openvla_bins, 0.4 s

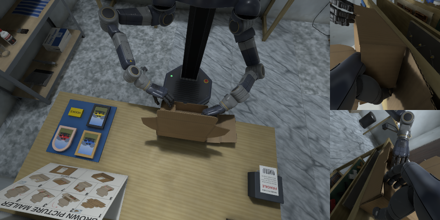R -4 -40 882, 21 70 68, 96 -3 -27, 59, tips 15 11 124, 22 84 125, 4 85 126, -12 83 122, -28 85 109. L 222 91 861, -16 94 29, 97 20 -11, 12, tips 15 -34 124, 21 -61 125, 4 -61 125, -12 -61 122, -28 -63 109. Base. Camera 1668, -2 -39 -92

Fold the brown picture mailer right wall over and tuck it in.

123 149 118 128 128 128 98 129 140 127 126 123 128 128 126 127 128 125 128 128 125 128 125 134 122 128 127 126 28 128 129 128 128 128 128 128 128 128 128 128 128 128 128 128 128 128 128
